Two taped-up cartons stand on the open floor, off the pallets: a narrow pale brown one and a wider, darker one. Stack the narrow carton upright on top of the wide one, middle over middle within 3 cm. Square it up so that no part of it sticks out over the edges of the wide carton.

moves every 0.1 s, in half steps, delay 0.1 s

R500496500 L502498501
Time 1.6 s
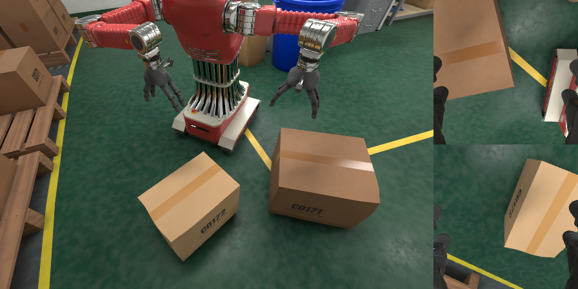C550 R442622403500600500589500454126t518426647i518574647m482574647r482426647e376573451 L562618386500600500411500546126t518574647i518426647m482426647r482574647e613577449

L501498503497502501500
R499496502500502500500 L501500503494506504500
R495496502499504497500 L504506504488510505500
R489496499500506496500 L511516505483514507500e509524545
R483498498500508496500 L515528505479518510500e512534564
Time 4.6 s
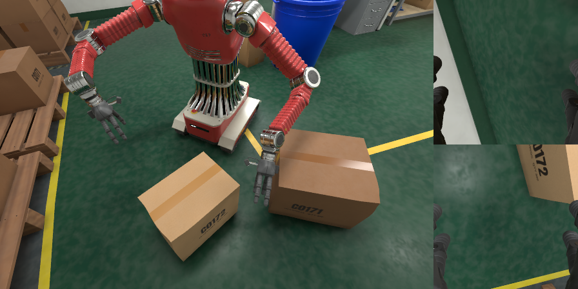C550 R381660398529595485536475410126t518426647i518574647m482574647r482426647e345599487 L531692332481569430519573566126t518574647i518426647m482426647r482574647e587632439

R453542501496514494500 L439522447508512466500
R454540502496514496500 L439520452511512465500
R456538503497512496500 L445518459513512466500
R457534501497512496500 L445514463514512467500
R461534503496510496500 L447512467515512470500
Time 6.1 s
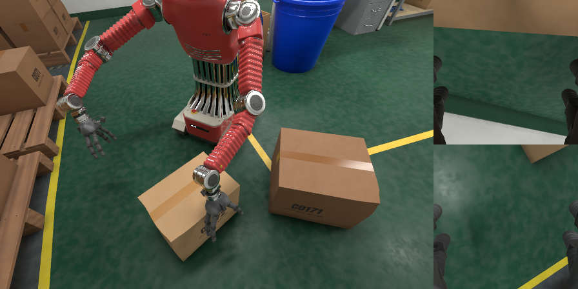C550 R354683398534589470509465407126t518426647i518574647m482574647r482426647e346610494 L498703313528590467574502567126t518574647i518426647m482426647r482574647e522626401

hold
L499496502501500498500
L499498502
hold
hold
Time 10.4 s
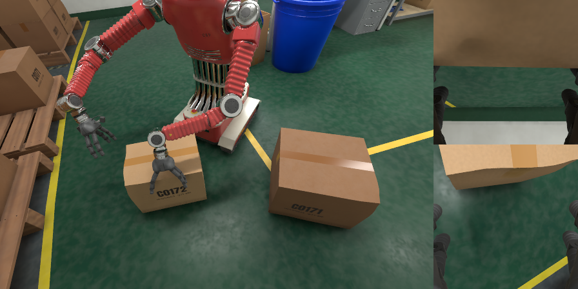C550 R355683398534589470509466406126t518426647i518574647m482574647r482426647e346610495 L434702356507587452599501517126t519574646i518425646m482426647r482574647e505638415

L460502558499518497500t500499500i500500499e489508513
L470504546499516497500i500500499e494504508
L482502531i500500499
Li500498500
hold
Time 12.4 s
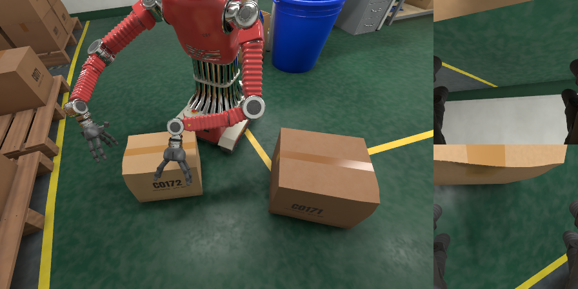C550 R354693398530589466510462408126t518426647i518574647m482574647r482426647e348614495 L446691360484574435597501477126t518574646i518426646m482426647r482574647e536639412

R504526506496500503500 L570464548480532495500
R503526508 L569470555481534493500
R504524506496500503500 L567476558484534492500
R504522506e503506504 L563480558484532492500
R503524508497500501500 L558486558485532490500
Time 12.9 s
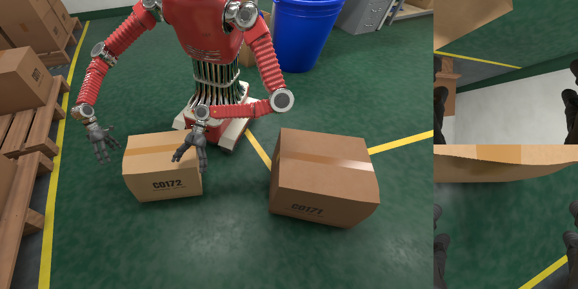C550 R355700399529589464511460409126t518426647i518574647m482574647r482426647e349618496 L463684374468565431586489450126t518574646i518426646m482426647r482574647e563632414

R501522507 L556496562486534488500
R503524508 L554504563487534489500
R503520504 L547514562489534490500
R500522504 L542522559489534490500e550466516
R499524502501498498500 L537534559490536488500
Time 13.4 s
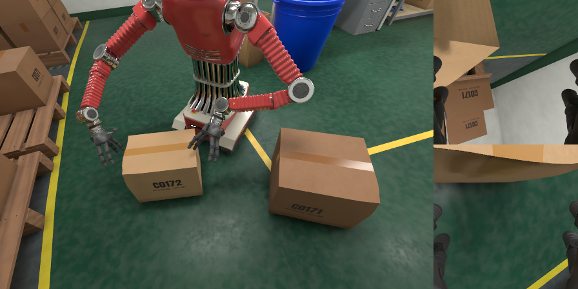C550 R355707400528589463511459409126t518426647i518574647m482574647r482426647e351620496 L476686390454561436565474428126t518574646i518426646m482426647r482574647e580623419

R500522500 L531542558492536489500
R499524497501498498500 L526558555494536490500
R496524496 L520568553494536490500
R495526493501500498500 L512580548496536491500
R494528490502498496500 L503590544497536492500
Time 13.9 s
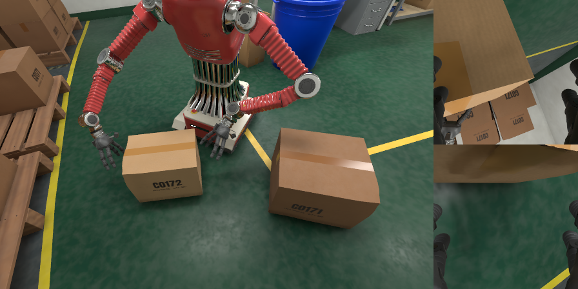C550 R354714399531588464511459409126t518426647i518574647m482574647r482426647e356624491 L481703405440563450536465414126t518574646i518426646m482426647r482574647e585622424

R495526488 L495590536501534494500e478530504
R497520487503500499500 L490580524500528496500e473528500
R499512493503500499500 L488560514500522496500
R504506496 L487536507502516496500
L492516503501510498500
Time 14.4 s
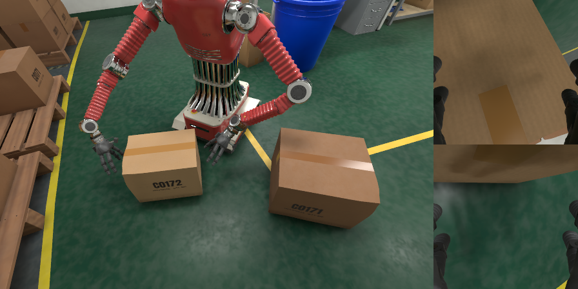C550 R354719397533588466511461409126t518426647i518574647m482574647r482426647e365626481 L479722411433565465513464408126t518574646i518426646m482426647r482574647e579628424

R503498499500500500500
L500498500
hold
hold
hold
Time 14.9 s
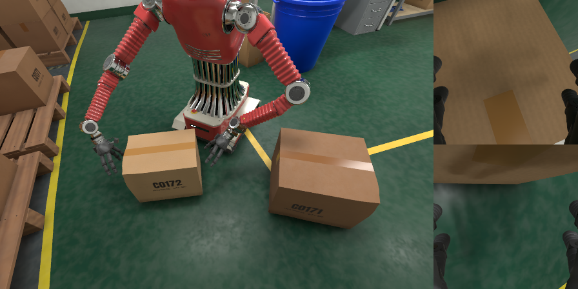C550 R354720397533588467511461409126t518426647i518574647m482574647r482426647e365626481 L478723411432565466511464408126t518574646i518426646m482426647r482574647e579629424

R513498502 L487496498
R528498503 L474494498
R538500505 L465492498
R540498505 L462492496
R545498505 L460494495
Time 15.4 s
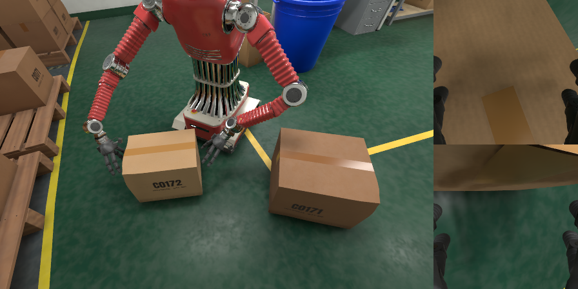C550 R361720398533588467511461409126t518426647i518574647m482574647r482426647e363627486 L471722410432565466512464408126t518574646i518426646m482426647r482574647e574631422

R543498504 L462494496
R542500505e492502512 L463492497
R550500503e495502506 L455488495
R551496501 L455484495m500503501r500497501
R549492500 L455478495500502504500
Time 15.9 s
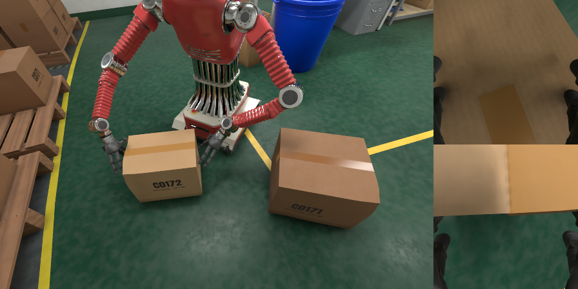C550 R364720398530589466508462408126t513427647i518575646m482574647r482426647e359627489 L469722410434567466511464408126t518574646i518426646m482424645r482576645e572632421

R548484497 L455472495m500504502r500496502
R549474496t506498500i500498501 L457462496r500496502
R551464492t507499500 L460452495m500506503
R554456491t508500500 L463446493m500508503
R561452490499486493500t509501500i500502499 L470440494m500510504r500498501
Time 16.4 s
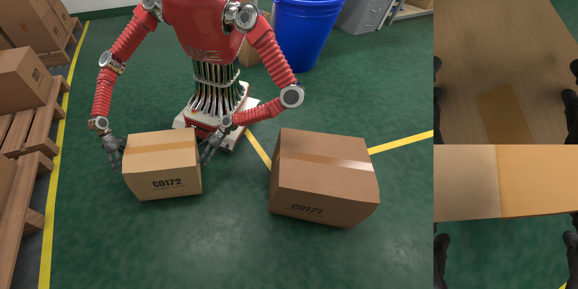C550 R364715398529589465507462408126t513424646i518572648m482574647r482426647e356625491 L469718409435567465512464408126t518574646i518426646m482421644r482573647e573629419

R567448491498486490500t509502501i500503499 L477436493m500511504
R572450491499486488500t509502501 L481438493m500512504
R569458492t509503501i500504498 L477448493m500513505
R562472493t510503500 L471460495m500513505
R554482496i500504498 Lm500513505
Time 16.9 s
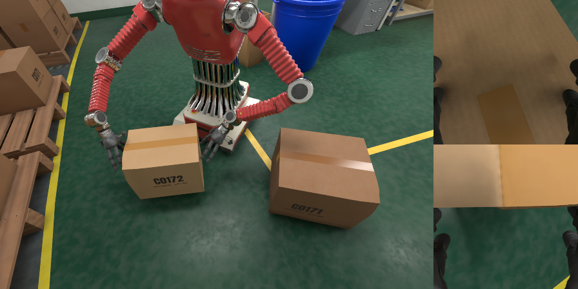C550 R369707397532588466509461408126t515425646i518572647m482574647r482426647e353622493 L474709409435567465512464408126t518574646i518426646m482422645r482575646e579622418

Rt511503501 Lm500514505
Rt511504501 Lm500515506r500496502
R551486496t511504501i500504498 L460476495498504508500
R559476494501492489500t511504501 L467466495m500516506
R569464492500492487500t511505501i500505499 L477452493m500517506r500495502
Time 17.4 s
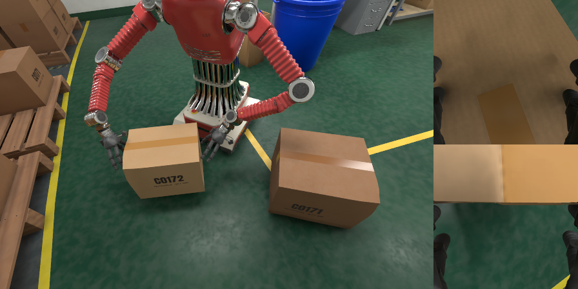C550 R370706397532589467510462408126t517425646i518573647m482574647r482426647e353621493 L475709409434567466512464407126t518574646i518426646m482422645r482575646e580622418

R585446487500490487500i500505499e499488488 L492434489
R598434487501490485500i500506498e499484484 L505424489498502508500m500518506
R611424484501488480500e503486481 L518416487m500519506r500494502
R618418483502488479500t510505500 L527410487
R623420483502488479500i500506497 L532412485m500520506
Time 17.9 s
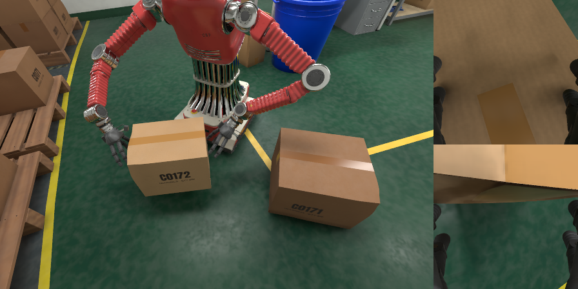C550 R383692394540586469512462408126t518426646i518573647m482574647r482426647e351617491 L488694407434567466512465407126t518574646i518426646m482423646r482576646e592605420

R625420487501490476500 L537414485m500520506r500493503
R627418488501490476500t510505501 L541414485m500520506
R627418488501490476500 L541414485m500521506r500492503
R623420490500490478500e516492468 L540418487m500522506
R626422494501490476500e517494466 L542420488497502505500r500491503
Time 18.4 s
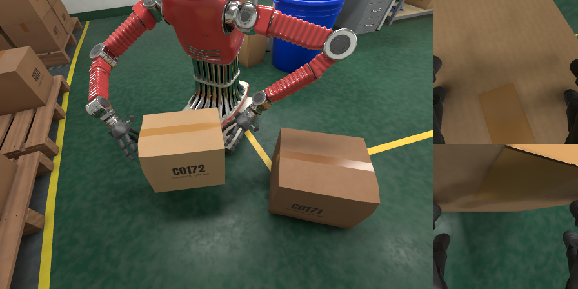C550 R403676391553581473511462408126t519426646i518574646m482574647r482426647e353614486 L507677404434567466511465407126t518574646i518426646m482423646r482576646e605579430

R626420494500492478500 L545420487498502504500m500523506
R627424497502492479500 L546422485r500490504e524428564
R614430499501492480500t510506502i500505498 L535430488498502504500r500489504e523452570
R609436501501494480500 L530438488496502503500m500524507
R606442504500494482500 L530444490497502501500r500489504
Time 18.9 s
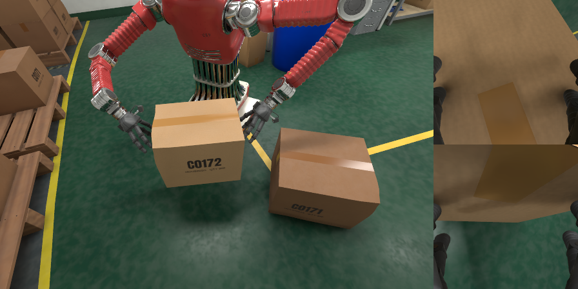C550 R421661390562574476510462408126t519425647i518575646m482574647r482426647e355612481 L525662401435568467510465407126t518574646i518426646m482424645r482576646e612562450

R616436505501494480500 L542438488498502499500m500525507r500488504
R625428505499496479500t509506501 L551432488498504499500
R631428507499496479500t509506501 L557432488499504497500m500526507r500488504
R630432509501498480500i500503499e533498461 L557436488500502496500
R630434509500498482500t509507501e534496459 L555438488499502493500m500527508r500488505
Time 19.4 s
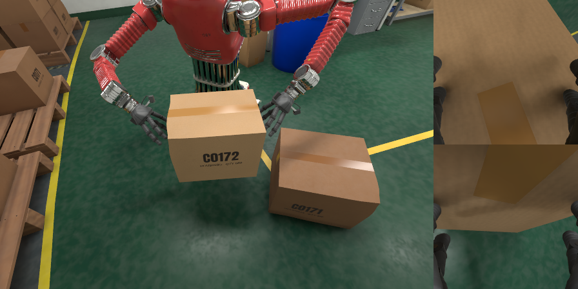C550 R442648390571567477507461408126t519425647i518575646m482574647r482426647e360612475 L546648397438572468507464407126t518574646i518426646m482424645r482575646e615560477

R629438511500498482500e539500459 L556442486498504495500r500487505
R632440513500500482500t508507501 L559446485498504495500m500528507
R636442515499502484500i500502500 L561450486499504493500m500527507
R636446515500502487500 L561452486499504493500
R635452516500502487500t508507502i500502500 L560456483499504493500m500527507r500487504
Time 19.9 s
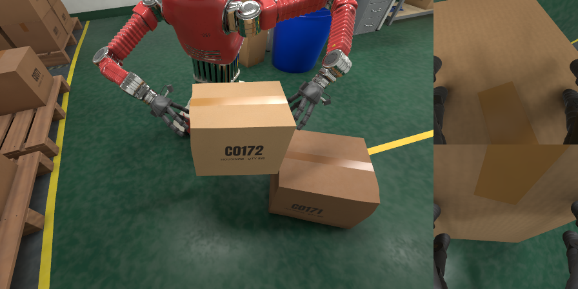C550 R466638391576560476502461408126t519426646i518576646m482574647r482426647e368612467 L571636393444577470501464407126t518574646i518426646m482425646r482575647e613557486

R635458516500502487500t508507502i500501499 L560464483499506493500r500486504
R637462517498504486500e565500454 L563468482499506493500m500528506
R640464516497504487500i500499500 L564474480499506493500
R640468516499504488500 L564478480498506495500m500527506
R642474515501504489500t508509503 L566484480496506494500e505512478
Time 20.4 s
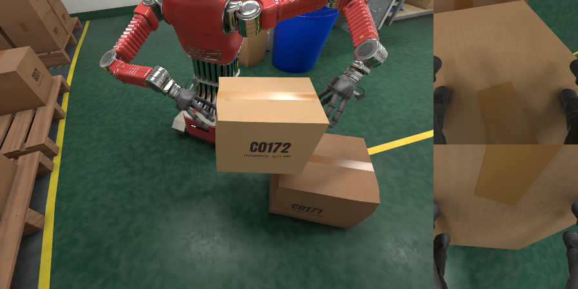C550 R492633394579554473495461408126t519425646i518576646m482574647r482426647e380613459 L596631389452583472495465407126t518574646i518426646m482428647r482573647e613556483

R640480516500506491500t507509503 L564488480496506494500m500524505e505516476
R640486516500506491500i500498501 L562494480496506494500e505516471
R636490515500506491500 L559500480498506495500m500523505e505518467
R634496514500506491500 L556506481498506495500
R625498514499504493500t507510503i500497501 L547510481497506496500m500522505r500489503
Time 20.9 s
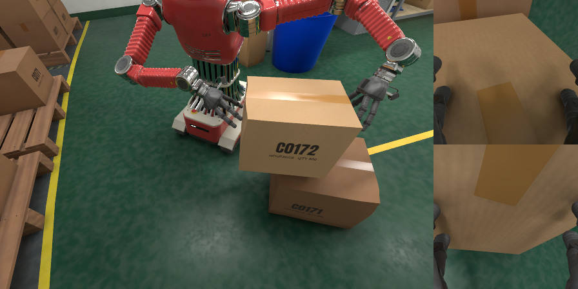C550 R518636396580552468489461408126t519425646i518576646m482574647r482426647e399617453 L622633384461588472488465407126t518574646i518426646m482429647r482573647e615560474

R608500512499504493500 L533512483496504498500m500521505
R598500509 L523516485497504501500
R585502509498502495500t507511503i500496502 L510516489498504504500m500520505r500491503
R576502509498502495500 L502514492498504504500r500492503
R566502506 L495514493m500519505
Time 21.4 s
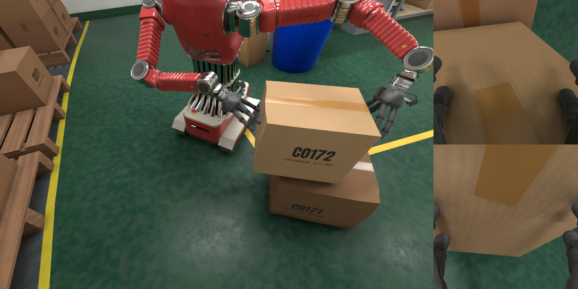C550 R533643397579551466486461409126t519425646i518576646m482574647r482426647e413622453 L636639381466590471485465408126t518574646i518426646m482429647r482572647e615564466

R557500506t506512503i500495502 L486514493499504506500r500493503
R551500505e541502498 L478514495m500518505
R544498506i500494503e537500498 L471512499r500494502
R542500505497500496500i500493503e536502500 L471518499m500517504r500495501
R540500505 L470520498m500515504
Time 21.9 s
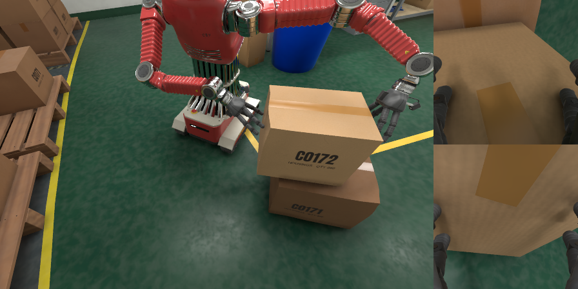C550 R536648397580550466485462409126t519426646i518578645m482574647r482426647e416623454 L638643380466590472483465408126t518574646i518426646m482431648r482574647e615567463

R541494503t506511504i500491504 L470518496m500513504r500493502
Ri500490504 Lm500511503
Ri500489505 Lm500510503
Rt505510503i500488504 Lm500509503
Lm500507502
Rt504510503i500487505 Lm500506502r500490503
Ri500486505 Lm500505502r500490504
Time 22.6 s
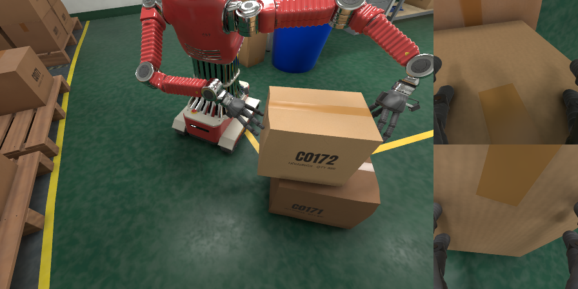C550 R536648397580549466485462409126t519426647i518578645m482574647r482426647e416623454 L639643380466590471483464408126t518574646i518426646m482431648r482575646e615567462

Rt504510503i500485505 Lm500504502
hold
Ri500484506 Lm500503501
Rt503510503i500484506 Lm500502500
Ri500483506 Lm500501500
Ri500482506 Lm500500501
Lm500500501
Ri500481506 Lm500499500
Lm500498499
Ri500481506
Ri500480506 Lm500497499
Lm500497499r500493502
Ri500479506 Lm500496499
hold
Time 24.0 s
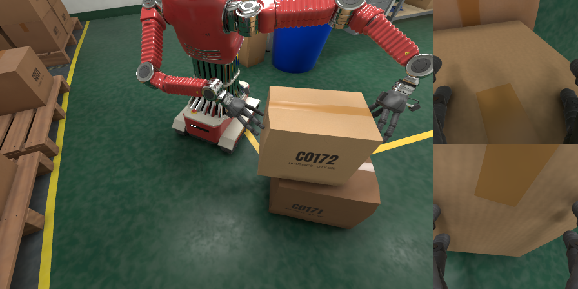C550 R536648397580548465484462409126t519424646i518576646m482574647r482426647e416624455 L639643380466589470483463409126t518574646i518426646m482428648r482572647e615568463

Ri500479506 Lr500494502
Rt503512504i500479506 Lm500496498r500495502
Ri500478506 Lm500495498
Lr500496502
Rt503513504 Lm500495498
Ri500478506 Lm500494498
Ri500477507 Lr500497501
Rt504514505
Lm500494497r500498500
Lm500493497
Ri500476507 Lr500499500
Rt504515504 Lr500499501
R527492505i500476506 L479514498m500493498r500500501
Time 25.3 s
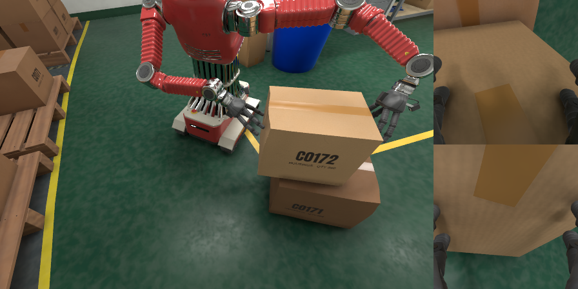C550 R536648397580548465483462409126t518424646i518575646m482574647r482426647e416624455 L639643380466589470484463408126t518574646i518426646m482427647r482572647e615568463

R511494505 L493512496m500492498
R488496505i500475506 L518510496
R462500504 L545502496m500496498r500499501
R452502507t501503501i500489502 L558484487506500496500m500502500
R453496514t498491498i500514497 L545460473512502495500m500505501r500501499
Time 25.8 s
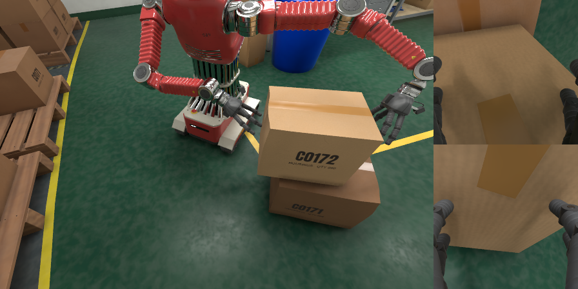C550 R530648398580548465484461409098t522438650i518552652m482574647r482426647e409625456 L646643378464589473484465408126t518574646i518426646m482421645r482573648e614571453

R468492520t497488497i500520495e465502507 L518442464516502495500m500505502r500501499e477510421
R478492518t497491497i500518495e473500504 L494428459517502493500e478502437
R483492516i500510497e479502505 L471420456517502493500
R485492517e483504507 L449418459520502492500
R487490516e485504508 L434420462518502491500
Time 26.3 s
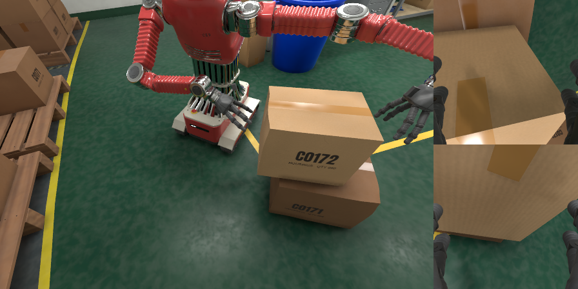C550 R523647403580548465484461409126t519427647i518574647m482574647r482426647e402626458 L643626368468594488480481404126t518574646i518426646m482426647r482574647e609570438

R487490516t500499500e486504506 L422424468516504490500
R490492515e486504506 L414430475513504491500
R488492514500502500500e487504507 L404440481511504492500
R489490513 L400446486511502492500
R489492513 L397454491509502491500
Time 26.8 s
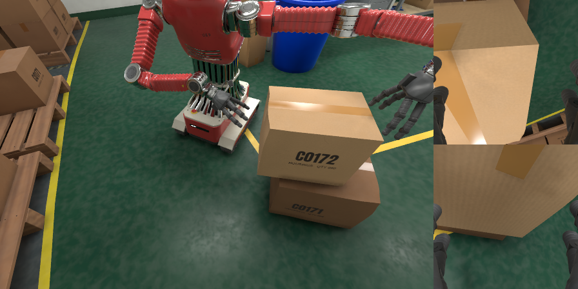C550 R520645407580548464483461409126t518426647i518574647m482574647r482426647e399627460 L620609362476597500476494403126t518574646i518426646m482426647r482574647e609568438

R491494513 L395464494508502493500
R491492513 L392468502506502492500
R491490513 L388474504506502492500
R491492513 L387482506504502493500
R490492515 L387488511504502493500
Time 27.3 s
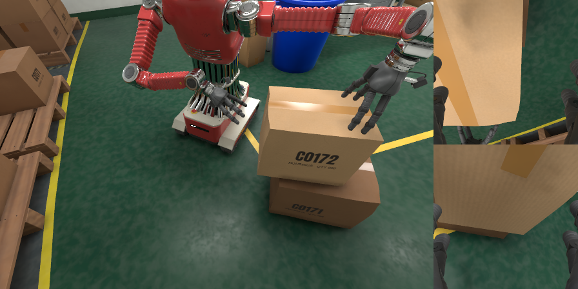C550 R518643410580548464483461409126t518426647i518574647m482574647r482426647e396628462 L591602361485599506474502403126t518574646i518426646m482426647r482574647e608568436

R491492513 L392494515502502492500
R491492513498500499500 L388500518500502491500
R491492513 L392508520500502491500
R490490515 L393512522500500491500
R490490515 L393520527498500490500
